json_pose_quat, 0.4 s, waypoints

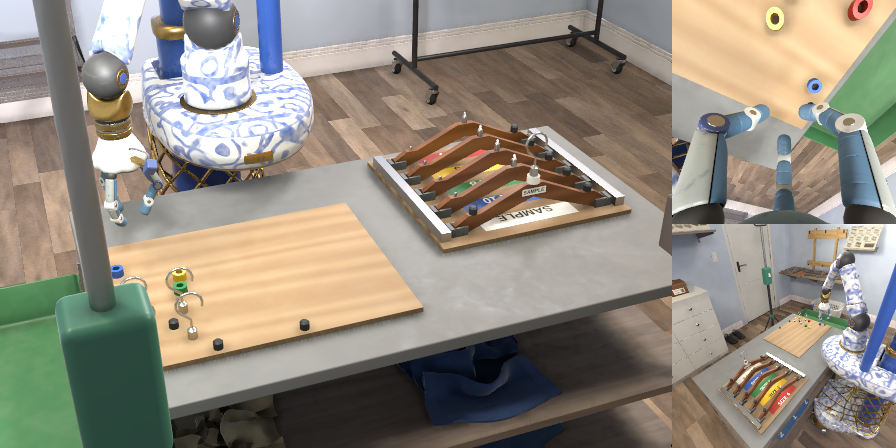R 397 -244 113, 0 1 -100, -4 -100 -1, 40, tips 0 -28 146, 24 14 147, -24 14 146. Base. Camera 1873 -360 921, -82 28 -51, 33 94 -2
{"arm": {"position": [0.397, -0.244, 0.113], "rotation": [0.007, -1.000, 0.021, 0.002], "gripper": 0.040, "thumb": [0.000, -0.028, 0.146], "index": [0.024, 0.014, 0.147], "middle": [-0.024, 0.014, 0.146]}, "base": [0.000, 0.000, 0.000]}

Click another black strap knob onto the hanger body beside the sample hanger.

{"arm": {"position": [0.400, -0.300, 0.086], "rotation": [0.003, -0.996, 0.087, -0.001]}}
